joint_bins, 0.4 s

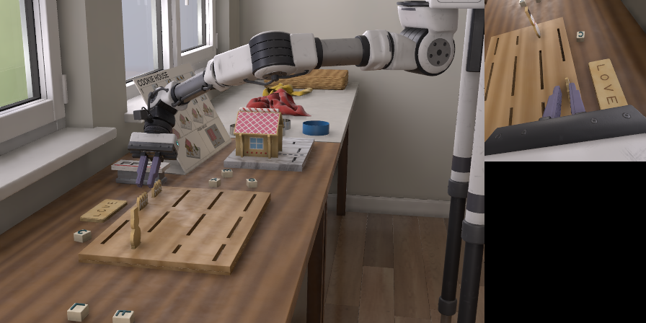R joints -32 92 116 69 114 94 -130, 857 167 75, 0 70 -71, 100 0 0, 16. Torso joints 651. Base. Camera 337 1532 511, 20 -94 -26, -98 -21 0

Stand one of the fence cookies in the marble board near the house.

129 126 129 125 129 126 129 37 128 128 128 128
